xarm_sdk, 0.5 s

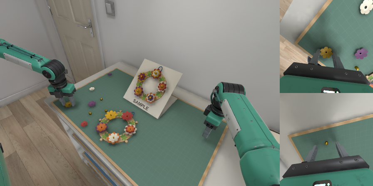R 743 -262 50, 0 0 -100, -100 -4 0, 64. L 379 340 30, 0 1 -100, 65 -76 0, 42. Base. Camera 266 -315 574, 53 54 -65, 72 -70 1
right.set_servo_cartesian([743.5, -262.1, 49.5, -179.9, 0.0, -87.9])
right.set_gripper_position(495)
left.set_servo_cartesian([378.7, 340.1, 29.9, -179.9, -0.3, 40.2])
left.set_gripper_position(328)
base.move(0.0, 0.0, 0.0)

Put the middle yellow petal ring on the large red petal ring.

right.set_servo_cartesian([743.4, -262.2, 49.6, -179.9, 0.0, -87.9])
left.set_servo_cartesian([409.1, 290.5, 72.9, -180.2, 0.0, 43.4])
left.set_gripper_position(324)
